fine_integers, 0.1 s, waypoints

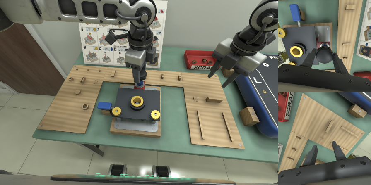R 403 -266 144, 0 0 -100, -79 -61 0, 45. L 423 8 140, 0 0 -100, 94 -34 0, 51. Base. Head 2 55. Camera 112 2 466, 57 2 -82, 3 -100 0
40347,-26637,14401,-28213,13780,-21,4523,42258,796,14025,25688,18065,5,5066,0,0,0,281,9601

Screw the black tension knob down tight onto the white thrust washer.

40391,-26603,14411,-28225,13807,67,4523,42278,864,14064,31011,4956,-2,4073,-9,-16,-2,467,9461
